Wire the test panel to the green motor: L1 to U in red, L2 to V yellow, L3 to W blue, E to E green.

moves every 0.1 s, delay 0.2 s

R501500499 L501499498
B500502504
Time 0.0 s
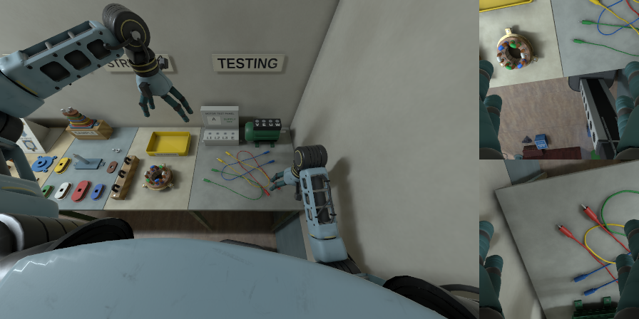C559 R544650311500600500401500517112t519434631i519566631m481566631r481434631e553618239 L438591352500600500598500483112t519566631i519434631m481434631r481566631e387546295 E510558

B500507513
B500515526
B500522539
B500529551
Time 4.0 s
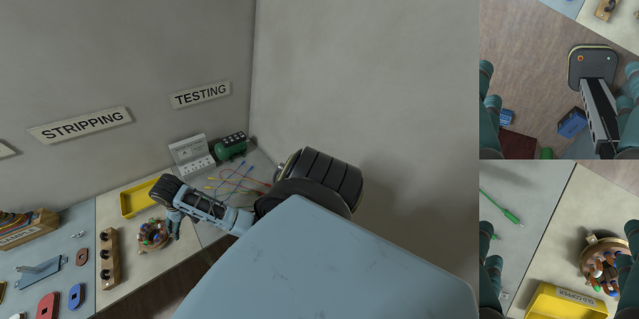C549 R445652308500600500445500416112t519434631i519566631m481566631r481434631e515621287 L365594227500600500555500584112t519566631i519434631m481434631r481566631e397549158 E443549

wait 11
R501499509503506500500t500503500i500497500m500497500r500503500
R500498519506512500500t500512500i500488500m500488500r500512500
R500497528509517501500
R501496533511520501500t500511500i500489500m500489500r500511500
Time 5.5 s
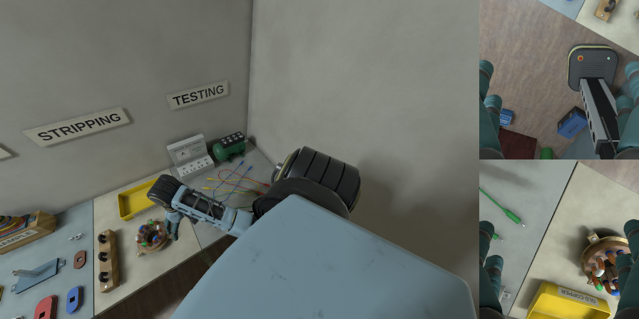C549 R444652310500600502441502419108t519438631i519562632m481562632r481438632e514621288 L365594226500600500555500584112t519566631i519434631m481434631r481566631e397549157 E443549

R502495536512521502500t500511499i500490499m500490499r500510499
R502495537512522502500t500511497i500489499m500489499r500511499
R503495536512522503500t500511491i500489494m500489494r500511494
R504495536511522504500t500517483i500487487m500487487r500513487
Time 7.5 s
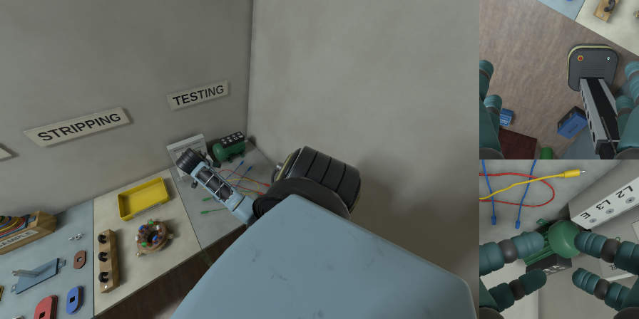C549 R461646368507584554405489529022t519481609i519519609m481519609r481481609e517621293 L365594226500600500555500584112t519566631i519434631m481434631r481566631e397549157 E443549

R550510526505522511500
R554512523503522511500
R557513519501522511500
R558513516499522511500
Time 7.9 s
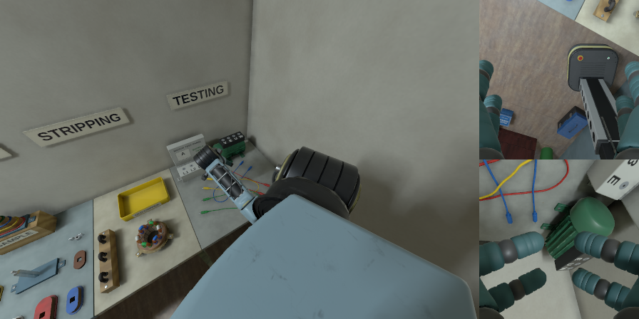C549 R476649376510582557417475549022t519481609i519519609m481519609r481481609e522621290 L365594226500600500555500584112t519566631i519434631m481434631r481566631e397549157 E443549

R557511512497523510500
R555510509496523510500
R552509506495523510500
R548508503494522509500
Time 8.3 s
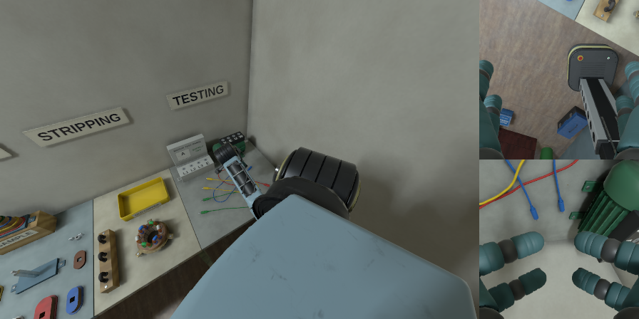C549 R496653381514585551438467571022t519481609i519519609m481519609r481481609e526621288 L365594226500600500555500584112t519566631i519434631m481434631r481566631e397549157 E443549

R544507501493522509500
R540505499492522509500
R536504498492522509500
R532502497491522509500
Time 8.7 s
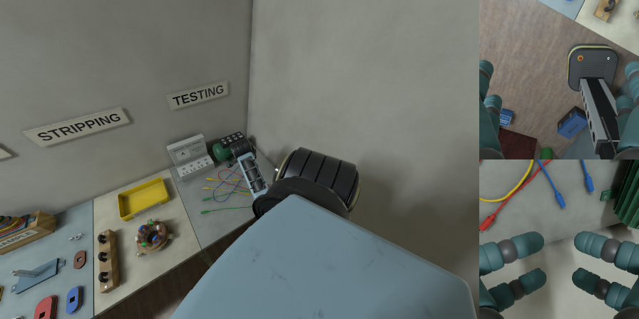C549 R510656381516590540460468586022t519481609i519519609m481519609r481481609e526621288 L365594226500600500555500584112t519566631i519434631m481434631r481566631e397549157 E443549

R528501497491522509500
R525500496491522509500
R522500495491522509500
R519499494490521509500
